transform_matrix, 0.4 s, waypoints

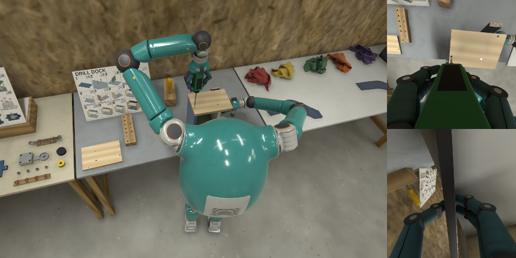R 399 -11 136, -21 98 1, -93 -21 30, 9, tips 0 -14 144, 12 12 146, -12 12 145. L 269 123 437, 0 0 -100, 26 -97 0, 35, tips 0 26 144, 12 -26 146, -12 -25 146. Base. Camera -552 215 1235, 58 -7 -81, -3 -100 7
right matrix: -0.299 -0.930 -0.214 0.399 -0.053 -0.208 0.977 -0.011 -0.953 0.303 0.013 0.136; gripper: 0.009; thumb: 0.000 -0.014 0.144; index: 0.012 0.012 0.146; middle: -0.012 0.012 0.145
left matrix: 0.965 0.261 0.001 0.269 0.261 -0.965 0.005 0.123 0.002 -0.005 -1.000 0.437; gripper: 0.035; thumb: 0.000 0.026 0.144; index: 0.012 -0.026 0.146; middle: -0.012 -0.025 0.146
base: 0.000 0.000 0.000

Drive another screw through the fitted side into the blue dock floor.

right matrix: -0.299 -0.930 -0.214 0.399 -0.052 -0.208 0.977 -0.011 -0.953 0.303 0.014 0.136; gripper: 0.000; thumb: 0.000 0.025 0.116; index: 0.012 -0.023 0.125; middle: -0.012 -0.019 0.127
left matrix: 0.965 0.261 0.002 0.269 0.261 -0.965 0.004 0.123 0.003 -0.003 -1.000 0.429; gripper: 0.020; thumb: 0.000 -0.017 0.119; index: 0.012 0.009 0.130; middle: -0.012 0.010 0.130
